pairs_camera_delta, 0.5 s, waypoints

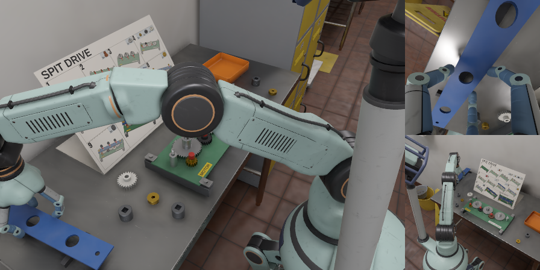R -364 176 684, 0 74 67, 42 -61 67, 65, tips 0 -46 146, 32 20 146, -33 19 146. Base. Camera 1499, 1 -75 -67

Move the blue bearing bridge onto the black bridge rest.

position x=+0 y=+4 z=+4 rotation rx=-0.2 ry=-0.2 rz=+0.2 grip=-16 thumb thumb_x=+0 thumb_y=+12 thumb_z=-2 index index_x=-2 index_y=-7 index_z=-1 middle middle_x=+2 middle_y=-8 middle_z=-1 | base forward=+0 left=+0 turn_left=+0.0
